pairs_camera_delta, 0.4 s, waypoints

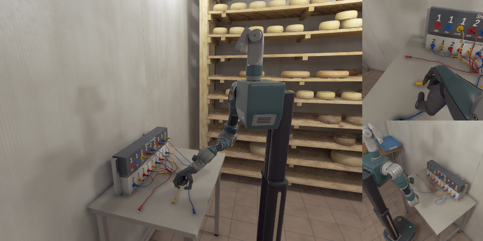R 5 370 1126, -14 97 -22, -89 -2 45, 13, tips 17 27 106, 17 67 108, 7 43 74, -10 40 66, -21 39 59. Base. Camera 733, -2 -96 -27

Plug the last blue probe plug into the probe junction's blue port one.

position x=+56 y=+62 z=-51 rotation rx=+1.3 ry=-25.1 rz=-3.6 grip=+1 thumb thumb_x=+0 thumb_y=+0 thumb_z=+0 index index_x=+0 index_y=+0 index_z=+0 middle middle_x=+0 middle_y=+0 middle_z=+0 ring ring_x=+0 ring_y=+0 ring_z=+0 little little_x=+0 little_y=+0 little_z=+0 | base forward=+0 left=+0 turn_left=+0.0
